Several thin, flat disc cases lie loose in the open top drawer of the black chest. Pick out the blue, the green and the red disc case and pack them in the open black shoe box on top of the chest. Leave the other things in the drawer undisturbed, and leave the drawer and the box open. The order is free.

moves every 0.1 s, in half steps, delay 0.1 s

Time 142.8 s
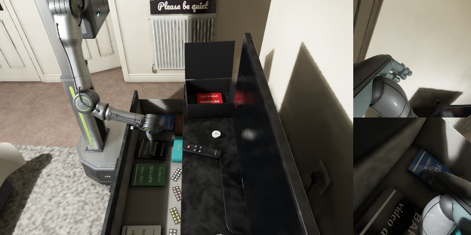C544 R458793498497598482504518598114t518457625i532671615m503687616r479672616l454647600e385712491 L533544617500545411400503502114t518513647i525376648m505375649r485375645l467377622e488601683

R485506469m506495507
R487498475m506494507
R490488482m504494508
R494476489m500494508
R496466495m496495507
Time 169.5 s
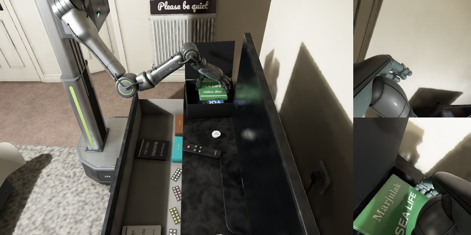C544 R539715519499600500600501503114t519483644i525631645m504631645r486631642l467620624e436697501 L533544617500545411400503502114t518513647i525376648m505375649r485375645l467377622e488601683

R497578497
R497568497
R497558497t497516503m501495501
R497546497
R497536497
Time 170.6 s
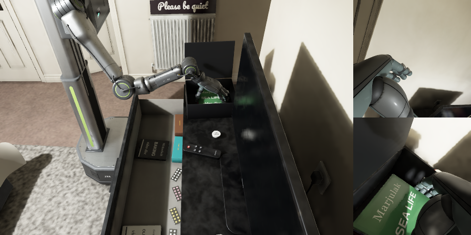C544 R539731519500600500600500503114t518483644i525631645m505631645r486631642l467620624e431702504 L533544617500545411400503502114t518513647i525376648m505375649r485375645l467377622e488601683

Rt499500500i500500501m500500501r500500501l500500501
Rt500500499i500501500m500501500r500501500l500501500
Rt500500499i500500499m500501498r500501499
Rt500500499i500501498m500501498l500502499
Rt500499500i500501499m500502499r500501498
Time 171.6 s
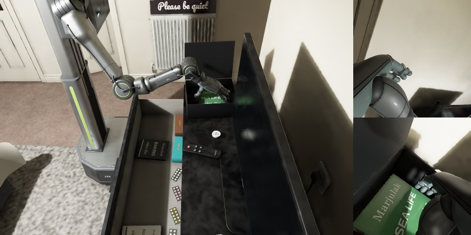C544 R539731519500600500600500503114t517474639i525638640m505638641r486639637l467629618e431702504 L533544617500545411400503502114t518513647i525376648m505375649r485375645l467377622e488601683

hold
Rr500499500l499504497
Rl500503498
hold
hold
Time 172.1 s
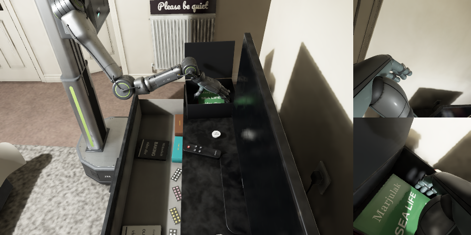C544 R539731519500600500600500502114t518474640i525638640m505638641r486638637l467635614e431702504 L533544617500545411400503502114t518513647i525376648m505375649r485375645l467377622e488601683

R499480498
R497454497
R492418494499500498500
R483394488499500496500
R464382478499500493500
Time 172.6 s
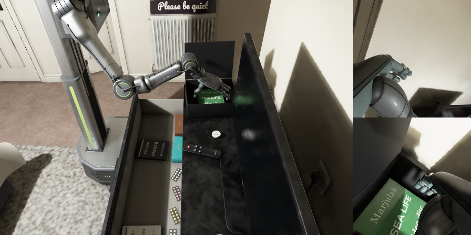C544 R538723518500600500600500502114t518474639i525638640m505638641r486638637l467635614e432700503 L533544617500545411400503502114t518513647i525376648m505375649r485375645l467377622e488601683

R444382466500500490500
R425388456499498486500
R414396452499498483500
R405404451499500483500
R407412453499500486500
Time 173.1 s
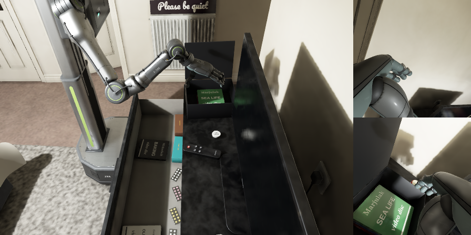C544 R525698511511599498599489503114t518474639i525638640m505638641r486638637l467635614e424694484 L533544617500545411400503502114t518513647i525376648m505375649r485375645l467377622e488601683

R419428461498500488500
R436448470498500491500
R458470480
hold
hold
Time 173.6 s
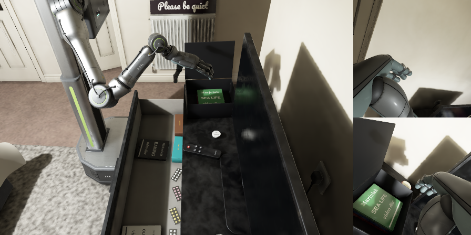C544 R514687506518598497598483503114t518474639i525638640m505638641r486638637l467635614e415688470 L533544617500545411400503502114t518513647i525376648m505375649r485375645l467377622e488601683

hold
hold
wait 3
R498502494
R499502493
hold
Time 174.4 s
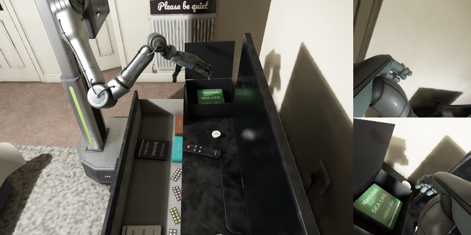C544 R513687506517598497599483503114t518474639i525638640m505638641r486638637l467635614e415688469 L533544617500545411400503502114t518513647i525376648m505375649r485375645l467377622e488601683

hold
hold
hold
hold
hold
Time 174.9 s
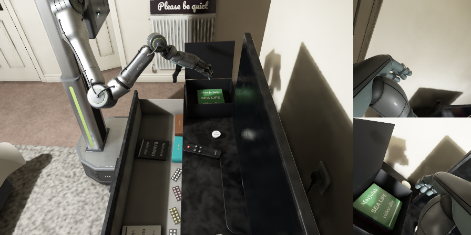C544 R514687506517598497599483503114t518474639i525638640m505638641r486638637l467635614e415687469 L533544617500545411400503502114t518513647i525376648m505375649r485375645l467377622e488601683

hold
hold
hold
hold
hold
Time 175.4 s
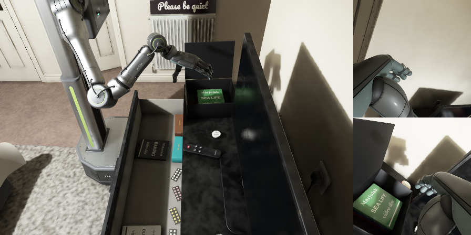C544 R514687506517598497599483503114t518474639i525638640m505638641r486638637l467635614e415687469 L533544617500545411400503502114t518513647i525376648m505375649r485375645l467377622e488601683

done
